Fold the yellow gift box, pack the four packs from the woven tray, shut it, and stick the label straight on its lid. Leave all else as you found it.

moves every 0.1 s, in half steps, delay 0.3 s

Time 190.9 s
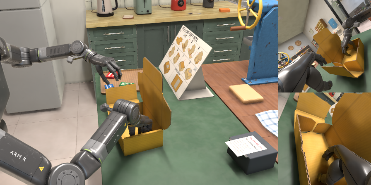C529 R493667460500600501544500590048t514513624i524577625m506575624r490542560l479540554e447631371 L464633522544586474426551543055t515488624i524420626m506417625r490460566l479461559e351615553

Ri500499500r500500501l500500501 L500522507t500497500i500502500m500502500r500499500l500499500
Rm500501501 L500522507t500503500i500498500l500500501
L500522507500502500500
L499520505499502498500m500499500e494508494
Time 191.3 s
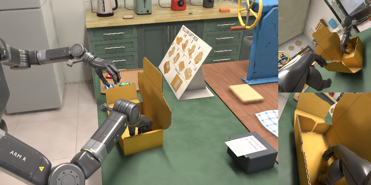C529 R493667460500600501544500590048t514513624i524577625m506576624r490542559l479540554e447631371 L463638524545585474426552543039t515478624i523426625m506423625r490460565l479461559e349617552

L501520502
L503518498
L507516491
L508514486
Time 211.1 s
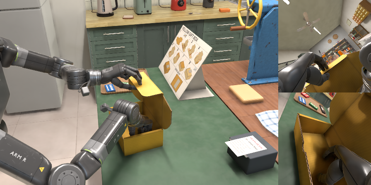C529 R493667460500600501544499590048t514513624i524576625m506577625r490541563l479540556e447632371 L493613472576564513437577490015t516466624i524436625m506436625r491460562l479460556e405621532

Rr500501499 L463454485497510523500i500506500m500500501
L467468487497508518500m500502501
L484486493499504510500
Li500501500
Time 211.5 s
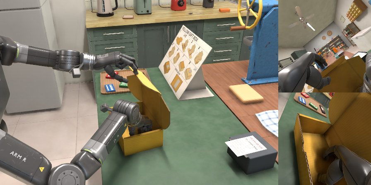C529 R493667460500600501544499590048t514513624i524576625m506577624r490541562l479540556e447632371 L486602470566575508426567492033t515476625i524427625m506429624r491460565l479461559e409613533

Rl500500499
Rm500499500
hold
hold
L504502502
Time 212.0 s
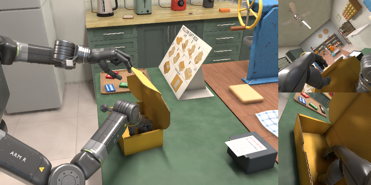C529 R493667460500600501544499590048t514513624i524576625m506577624r490541561l479540555e447632370 L482599468562579506422562493030t515476625i524431625m506431625r491460565l479461560e412609533

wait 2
Rl500500501 L505500501
hold
R499524494t501505501m500501501r500499501
R499484494503500498500
R500438496508498498500 L501506502499502503500t500503500i500497500m500497500
R500394500511496496500t501501500 L494526501499508514500t500508500i500492500m500491500
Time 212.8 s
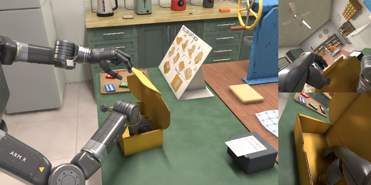C529 R493667460500600501544499590048t514513624i524576625m506576624r490541561l478540556e447632370 L483599468562579506422562493030t515476625i524431625m506431625r491460565l479461560e412609533

R495384496511494496500t501502500i500498500m500497500r500500504l501499504e529466485 L486548504501512525500t500513500i500487500m500486500
R497396479510496494500t500505500i500496500m500495500 L481558504501516532500t500512500i500488500m500488500
R501416458509496495500i500496500m500495500 L483562503501518532500i500493500e477496523
R506440429508496498500t500504500i500496500m500495500 L487562505501518532500
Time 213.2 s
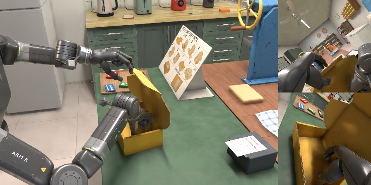C529 R493656460501600505542495590044t515518624i523577625m506577625r491540562l478540556e449629369 L483602469558581504419558495037t515479625i524427625m506427625r491460565l479461560e411610534

R518460408508494498500t500504500i500496500m500495500 L490562506501518532500
R539470405508494498500t500504500i500496500m500495500 L496562505502520531500
R558470414510494497500t500504500i500496500m500495500 L507560508503522528500
R573470424510496497500t500504500i500496500m500495500 L519558512504524526500
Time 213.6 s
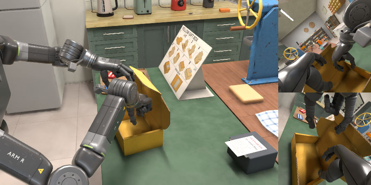C529 R494637452504599512539487591035t515523624i523572625m506572625r491540566l479539560e452624360 L479616470538593499408538506060t515490625i524416625m506416625r491460565l479461560e406609538

R574472433508496498500t500505500i500496500m500495500 L526558517505528525500
R547480458t500505500i500496500m500495500 L528556516506528522500
Rt500505500i500496500m500495500 L525558515505526520500
Rt500505500i500496500m500495500 L519564512504520514500
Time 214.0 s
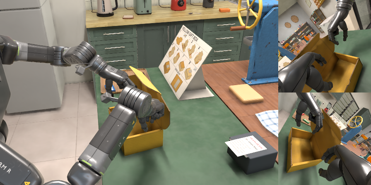C529 R505631433506598519535480592024t515527625i523567625m506565625r491540566l479539560e451620347 L480629472517599497404517522060t515491625i524416625m506416625r491460565l479461560e404609540

Rt500505500i500496500m500494500 L512570509502512508500
Rt500505500i500496500m500494500 L505578504502506503500
Rt500505500i500496500m500494500 L500580500e489528493
R497498499502500499500t500505500i500495500m500495500 L497578499e487526494
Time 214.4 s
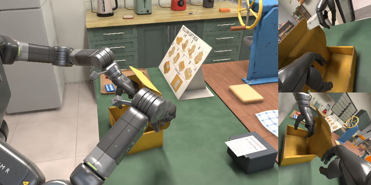C529 R511629428506598521534479592013t515533625i523562625m506559626r491540566l479539560e452618346 L485642475501600499408502540060t515491625i524416625m506416625r491460565l479461560e406609538

Rt500505500i500495500 L498572501
Rt500504500i500495500 L498554501
R498500501i500495500 L498536501
Rt501511496i499496498m500494497r499500499l500500499 L497528499
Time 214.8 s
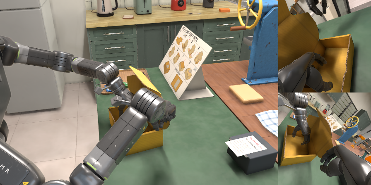C529 R511629428506598521534478592000t515539625i524557625m506552626r491540566l479539560e451618346 L486660475499600500409500542060t515491625i524416625m506416625r491460565l479461560e404615536

Rt502525489i497490495m499488493r499500497l500500497 L494536501
Rt503527487i497489494m498487492r500500497 L494538501t501497500
Rt502522490i498491496m498490494r500500497l501500497 Lm500499501
R504500502t500511495i500496498m497495497r500500497l501501497 Li501498500
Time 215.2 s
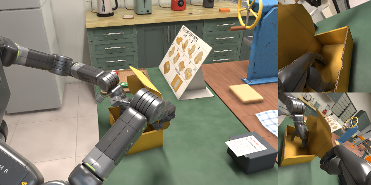C529 R511629428507598521534478591000t516542625i524552625m506551626r490540566l479539560e451618346 L487666475500600500409501542061t514493624i523417625m506416625r491460565l479461560e403618535

Rt499502498i501500500m497500500r500500497 Lt502495500i501497500
Rt500501499m498500500r500500497l500500498 Lt502494500
Rt500501499r500501498l500500498 Lt502493501i501496501m501498502
R504500502l500501499 Lm501497502
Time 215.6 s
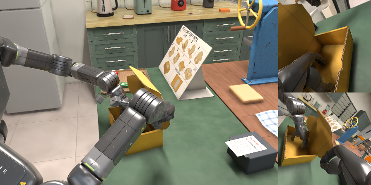C529 R511629428507597521534478591000t517545624i524553625m507550625r490540562l479539556e451618346 L487667475501600500409501542062t514494624i523418625m506417625r491460565l479461560e404618534

R507500503i499499500l500501500 Lt502492501i501496501
Rr500501501l500500501 L492538502t502492501i501495500m500497501
Rt500503499r500500501 Lt502492501
R504502502 Lt502491501
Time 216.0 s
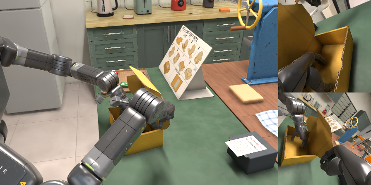C529 R511629428507597521534478591000t516543623i525553625m505550625r490541559l479541553e451618346 L487666475501600500409501542062t515493624i524417626m507416625r491460565l479461560e404618535

hold
R524494497498500501500i499498499 Lt501493500i499501500m500501500
R561484489m501499499 Lt501487500i499505500m500505500r499499498l500500498
R584480497497500499500t499504500m501498499 Lt502480498i499509500m500509499r500500497l501500497
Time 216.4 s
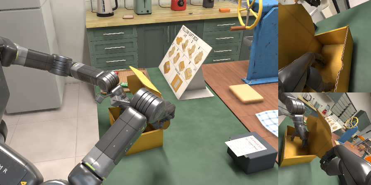C529 R511629428507597521534478591000t516543623i524553625m505550625r490541560l478540554e452618346 L487666475501600500409500542063t515493625i524414626m506416625r491460565l479461560e404618535

R578486519 Lt502478498i499510500m500509499r500500497
R553492538500500500500 Lt502479498r500500497l501499497
R522498549503500501500t500503498m499498499 Lt502483499i500508500m500499500r500500497
R498502548504502502500t500503498 Lt502487500i500507500m500496501r500500497l500500498
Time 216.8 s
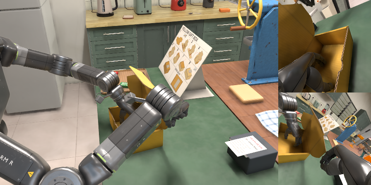C529 R523626427507598520534479592000t516543624i523553625m506550625r490541560l478540554e456613351 L487666475500600500409500542060t514493624i524415625m506422624r490460563l479461557e404618534

R481504539507504503500 Lt501490500i500505500m500495501r500500497l500500498
R468504521509504504500m500499499 Lt501492500i500504500m500496501r500499498l500500498
R461504500509504504500 Lt501493500m500496500l500499499
R457506486509502504500 Lt501494500i500503500r499499501
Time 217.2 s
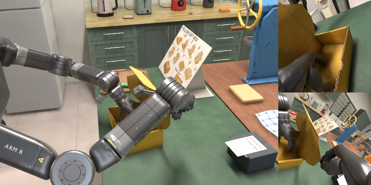C529 R526625436505597522535478591000t516544624i523553625m506550625r490541560l478540554e460610360 L487667475500600499409501542060t514493624i524415625m506422625r490460560l479460555e404618535

R456506484509502507500 Li500502500r499499502l500500502
R455508492509502507500 Lt501494501m500497501r500500503
R453508500509502504500t502515494i498492497m499491496r500500501 Lr500500503l501501503
R455506510509502504500t502525489i497488495m499488494r500501499l500500499 Lt501495501
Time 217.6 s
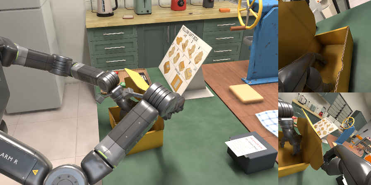C529 R517626436504596528537472588000t515544623i523553625m506551625r490541560l478540554e456616356 L487667475501600499409501542062t514494624i524416625m506419624r490459559l479459553e404618535

R459502522509502507500t503530485i497485493m499486492r500501498l500501498 Lr500500502
R468500533509502507500t504532482i497483492m499486491 Lt501493500l500500501
R477500539508502505500t504534478i496480490m498484489r499501497l500501498 Lt501492500i500502500m500498500
R485500537508502505500t505537475i495478489m498483488 Lr500500499l500500499
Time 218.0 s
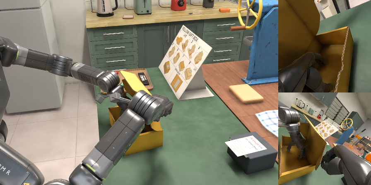C529 R508627437501594535540468586000t516547623i523553625m506548624r490542560l478540554e450622350 L487667475500600500409500542062t514494624i524416625m506419624r490459562l479460556e404618534

R490498534507502503500 Lm500498501
R497498518505502501500t505533478i496480490m498487491r500501498l500501498 Lt501494501
R506500494t504520487i497487494m499496499r500501498 Li500502501
R514502469t502512492i498492497m499500501r500501498l500501498 Lt501495501r500500501l500500501
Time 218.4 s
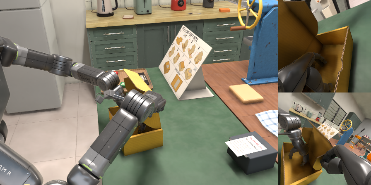C529 R503627444499591540543464583000t516552621i524553625m505541620r490543557l478542552e449625352 L487667475500600500409500542062t514494624i524415625m506419624r490459563l479460557e404618534

R520502448t500502498i499498500m499505503r500501498l500501498 Lm500498501
R523500433t499496501i498502501m499507503r500501498 Lt501493500i500502500m500499500
R523498421t500489504i500504502m501509504r500501499l501500500 Lt501492500i500503500r500500499l501500499
R518498433t499489504r500499502l501498503 Lt501491500r500500498
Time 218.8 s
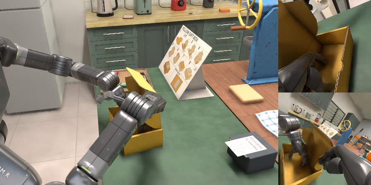C529 R504627441499591542544463582000t515557618i525548624m505541620r490544555l478543549e448626351 L487667475501600500409501542062t514494624i524415625m506419625r490459562l478460557e404618534

R511500468i501502501m500507504r500498504l501498504 Lt501492500l500500498
R504500495t497489503r500498505l501498504 Lt501493500i500502500
Rl501499503 Lt502494501m500498501
R504500502i501502501r500500502 Lr500500501l501500501
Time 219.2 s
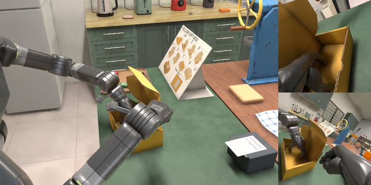C529 R507626426499591542544462582000t516555618i525552626m505542620r490543555l478542550e445624342 L487667475501600500409501542062t514494624i524415625m506419624r490459562l479460556e404618535

R495502491496500500500t496486503i502505501m499510505r500500502l501500502 L490514503t501495501
R479506473491500501500t496473505i503516503m500523507l500500502 L485472502r500500502l500500502
R467510459488502500500t495458505i503528503m499538507r500500502 L484430500500502500500t501496500
R458508453487502501500t495457503i503528502m498536505r500500502l500500502 L488394495t501501500i500499500m500499500r500500502l500500502
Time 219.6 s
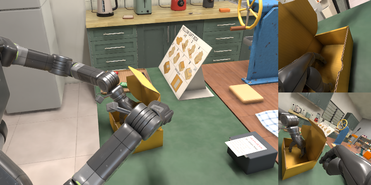C529 R507626426499591542544463582000t516554618i526552626m505542620r490542559l479540554e445624342 L487667475500600500409500542062t514493624i524415625m506418624r490459561l479460556e404618534

R455506452487502501500t499475500i500520500m501523499 L480394498500504500500r500500502
R457508451487502501500t501490500i498511499r500500502l500500502 L475402505l500500502
R461510454487502501500i497509498r500500502 L464420526500502500500r500500502e484458535
R461508454487502501500t501500501i498507498m501501500l500500502 L445440549500502500500
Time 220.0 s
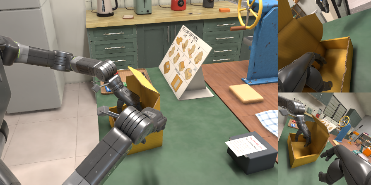C529 R501628417499594534545470584051t512513622i529579629m503578626r490542562l478540556e441623334 L484652474500600500410500543058t515490624i524416625m506416625r490459564l479460558e404614537

R459508455487502501500t501501501i498505498r500500502 L431456564500504500500
R457508456486502499500i499504498r500499501 L426464567
R459508455486502499500r500499501l500499501 L426472567498502501500
R461510454487502501500t501501500r500499501 L424484568498504501500
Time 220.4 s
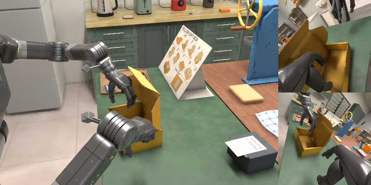C529 R492631406499597524547479586062t513507623i526584629m506585625r490542564l478540558e434621323 L475636481500600500411500545060t515491624i524416625m506416625r490459566l478460559e400605545

R461508454488502500500i499498498r500499501l501499500 L421496568
R458508453487500501500t501501501i499497498l501500500 L419508567501502502500
R460508452487500501500 L419514567501502502500
R461510454487502501500 L420514569501504502500
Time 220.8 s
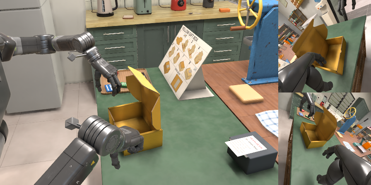C529 R484633396500599515548487587063t514508624i525588627m506585625r490541566l478539559e427616314 L460632496500600500412501547060t515491624i524416625m506416625r490459566l478460559e382599556

R461510454487502501500 L420514569
R461510451487502501500 L421516568500502500500
R470508462488502500500 L440512552
L470506527
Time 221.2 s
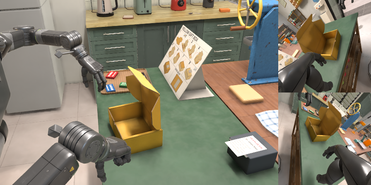C529 R475635386500600506549495587061t515509625i524584625m506585625r490540566l479539559e419607304 L442634510500600500413500549060t515491624i524416625m506416625r490459566l478460559e358590562

hold
hold
hold
B500502500
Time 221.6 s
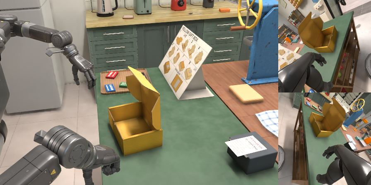C529 R470636379500600499550501587060t515509625i524584625m506585625r490540566l479539559e412596298 L432636519501600500413501550060t515491624i524416625m506416625r490459566l478460559e341577561

L500498500 B501507502
B501515504
R500498504 B502524505
B503532507
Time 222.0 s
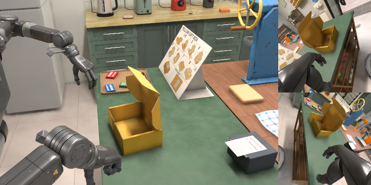C529 R470637380500600499550501587060t515509625i524584625m506585625r490540566l479539559e412597298 L432636519500600500413500549060t515491624i524416625m506416625r490459566l478460559e341577562

B504539509
B504545510
B504551511
B504555513
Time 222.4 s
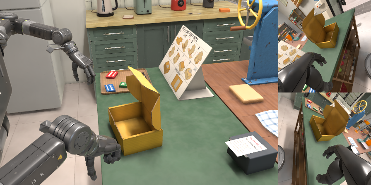C529 R469636393500600499548501588060t515509625i524584625m506585625r490540566l479539559e413597308 L429636532500600500412500548060t515491624i524416625m506416625r490459566l478460559e337577570

B505559514
B505562514
B505564514
B505565515
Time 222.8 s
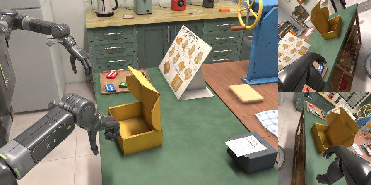C529 R466636419500600499545501589060t515509625i524584625m506585625r490540566l479539559e413597331 L421636556500600500410500545060t515491624i524416625m506416625r490459566l478460559e328577591

B505566515
B505565515
B505562514
B505559513
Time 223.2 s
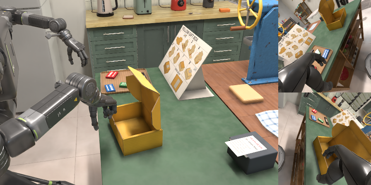C529 R461637451500600499541501591060t515509625i524584625m506585625r490540566l479539559e411596360 L409636586500600500409500541060t515491624i524416625m506416625r490459566l478460559e316577616

B504554512
B504548511
B504543510
B503537509
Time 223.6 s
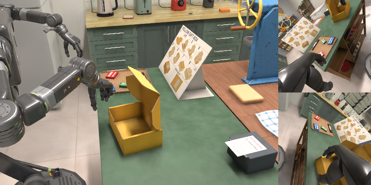C529 R454636482500600499537501593060t515509625i524584625m506585625r490540566l479539559e409596389 L398636615500600500407500537060t515491624i524416625m506416625r490459566l478460559e303577640

B502530507
B502522505
B502514503
hold
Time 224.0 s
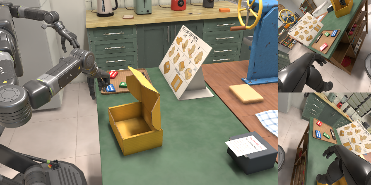C529 R450636502500600499534501594060t515509625i524584625m506585625r490540566l479539559e407596409 L389636633500600500406500534060t515491624i524416625m506416625r490459566l478460559e293577657

hold
hold
hold
hold
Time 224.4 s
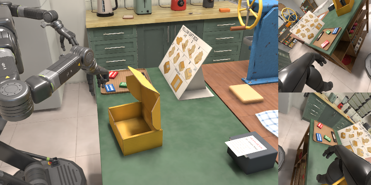C529 R448636508500600499534501594060t515509625i524584625m506585625r490540566l479539559e406596416 L386636638500600500406500533060t515491624i524416625m506416625r490459566l478460559e289577663

hold
hold
hold
hold
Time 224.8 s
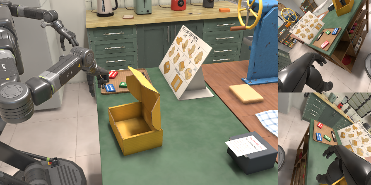C529 R448636507500600499534501594060t515509625i524584625m506585625r490540566l479539559e406596416 L387636638500600500406500533060t515491624i524416625m506416625r490459566l478460559e289577663

R512504523e517552529 L526502489t500502500i500498500m500498500
R523508551500498500500e537590559 L552506478500498500500t500507500i500493500m500493500
R530508570e552584576 L569510475
R534510580500496500500e556570586 L580512474500496500500
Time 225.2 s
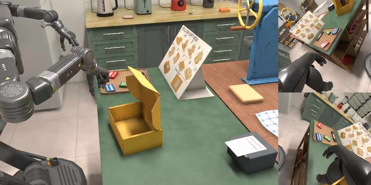C529 R449637507500600499534501594060t515509625i524584625m506585625r490540566l479539559e406597416 L387636638500600500406500533060t515491624i524416625m506415625r490459566l478460559e289577663

R534510589500496500500 L586510468500496500500
R536512592500496500500 L588510464500496500500
R536512592502496499500 L589510461500496500500
R536512592502496499500 L589512461502496499500
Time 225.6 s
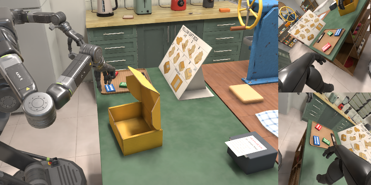C529 R455639522500600499531501595060t515509625i524584625m506585625r490540566l479539559e416614431 L402639632500600500405500531074t515497625i524409625m506409625r490459566l478460559e303590666

R537510590502496499500t500499500 L587512462502496499500
R535510591 L587510462
R535510591502496499500 L587510462499496498500
R535512591 L587510462
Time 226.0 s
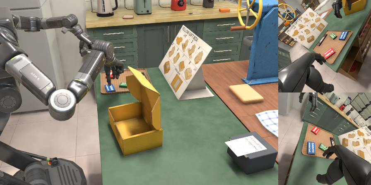C529 R463642542499600499529501596060t515509625i524584625m506585625r490540566l479539559e426622452 L421641624499600500404499529074t515498625i524409625m506409625r490459566l478460559e325603664

R535510591502496499500 L585510463502496499500
R534510589 L584510462502496499500
R530510582501496497500 L579508465501496497500
R517506548 L547506477
